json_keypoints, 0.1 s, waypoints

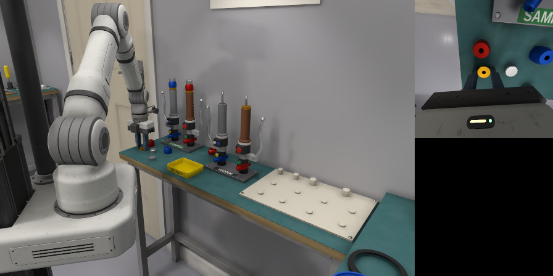R 187 528 6, -1 0 -100, 73 -68 0, 28. Camera 223 -719 499, 18 92 -35, 98 -20 0
{"arm": {"points": [187.6, 528.4, 126.1, 169.5, 544.3, 6.1, 204.3, 511.6, 6.1]}}

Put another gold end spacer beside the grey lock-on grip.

{"arm": {"points": [194.2, 524.9, 154.1, 180.1, 536.9, 34.1, 206.8, 511.3, 34.1]}}
